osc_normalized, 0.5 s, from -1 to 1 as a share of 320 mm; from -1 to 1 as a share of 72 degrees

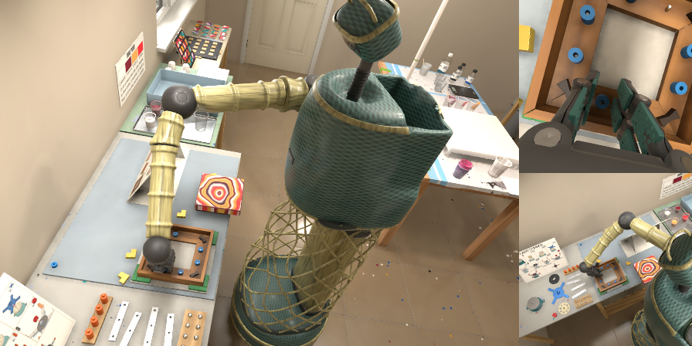R 640 156 861, -9 -34 -93, -96 27 0, 29. Base. Camera 626 905 2067, -25 -69 -68, -97 19 16

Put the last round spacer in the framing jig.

[0.152, -0.044, 0.085, 0.065, -0.005, 0.152, 0.45, 0.000, 0.000, 0.000]
